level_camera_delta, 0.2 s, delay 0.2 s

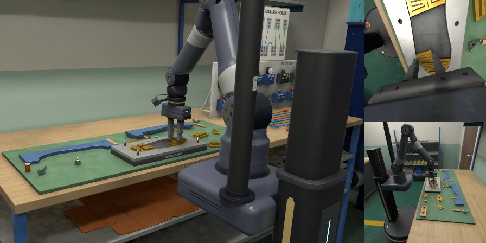R -11 387 1325, 0 100 0, -72 0 69, 36. Base. Camera 457, 1 24 97, 100 -4 0

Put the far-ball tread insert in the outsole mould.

R437484522500554500510 B500500500
